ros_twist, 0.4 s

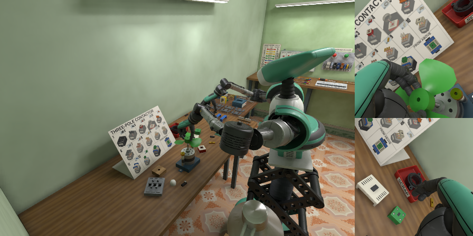R 493 -170 1007, 1 0 -100, 94 34 0, 88, tips 15 -5 125, 24 98 125, 7 98 126, -10 40 66, -21 39 59. L 498 185 994, -4 2 -100, -98 19 5, 31, tips 14 -23 125, 25 -70 125, 7 -68 125, -10 -43 56, -22 -42 51. Base. Camera 112 1028 1578, 42 -79 -44, -89 -45 -4

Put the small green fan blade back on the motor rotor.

right_twist: {linear: {x: 0.000, y: 0.000, z: 0.000}, angular: {x: 0.00, y: 0.00, z: 0.00}}
right_gripper: {position: 0.088}
right_thumb: {thumb_x: 0.000, thumb_y: 0.000, thumb_z: 0.000}
right_index: {index_x: 0.000, index_y: 0.000, index_z: 0.000}
right_middle: {middle_x: 0.000, middle_y: 0.000, middle_z: 0.000}
right_ring: {ring_x: 0.000, ring_y: 0.000, ring_z: 0.000}
right_little: {little_x: 0.000, little_y: 0.000, little_z: 0.000}
left_twist: {linear: {x: -0.001, y: -0.001, z: -0.019}, angular: {x: 0.00, y: 0.00, z: 0.00}}
left_gripper: {position: 0.016}
left_thumb: {thumb_x: 0.000, thumb_y: 0.000, thumb_z: 0.000}
left_index: {index_x: 0.000, index_y: 0.000, index_z: 0.000}
left_middle: {middle_x: 0.000, middle_y: 0.000, middle_z: 0.000}
left_ring: {ring_x: 0.000, ring_y: 0.000, ring_z: 0.000}
left_little: {little_x: 0.000, little_y: 0.000, little_z: 0.000}
cmd_vel: {linear: {x: 0.000, y: 0.000}, angular: {z: 0.000}}
